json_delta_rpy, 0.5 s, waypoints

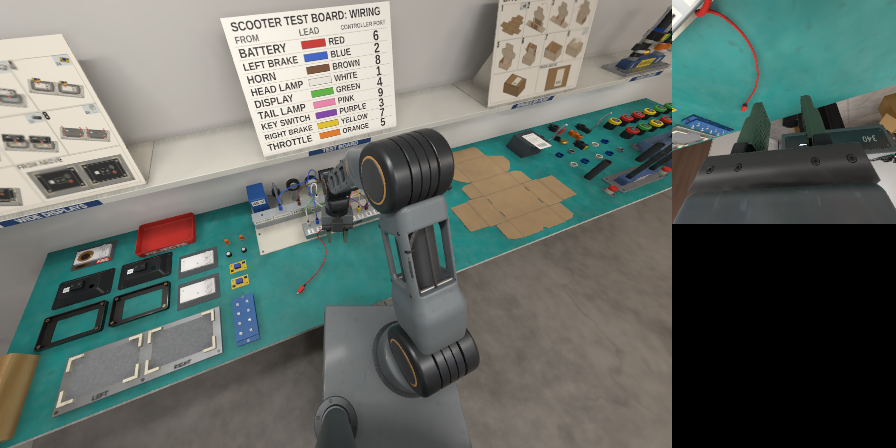R 404 162 926, -30 -2 -95, 5 -100 0, 40. Base. Head 0 55. Camera 12 167 1559, 57 0 -82, 0 -100 0

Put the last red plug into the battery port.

{"arm": {"position": {"x": -95.8, "y": 95.7, "z": -23.3}, "rotation": {"roll": -0.7, "pitch": 26.4, "yaw": -25.3}}, "head": {"pan": -0.1, "tilt": -0.1}}
